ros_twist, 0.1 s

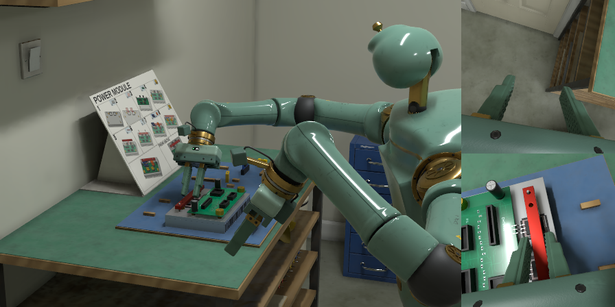R 646 -237 62, 16 57 -80, 96 -28 -1, 20. L 515 346 184, 53 -11 -84, -21 -98 0, 60. Camera 491 1568 702, 3 -96 -29, -100 -3 1

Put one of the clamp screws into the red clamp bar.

right_twist: {linear: {x: -0.003, y: -0.013, z: 0.097}, angular: {x: 0.00, y: 0.00, z: 0.00}}
right_gripper: {position: 0.020}
left_twist: {linear: {x: 0.000, y: 0.000, z: 0.000}, angular: {x: 0.00, y: 0.00, z: 0.00}}
left_gripper: {position: 0.060}
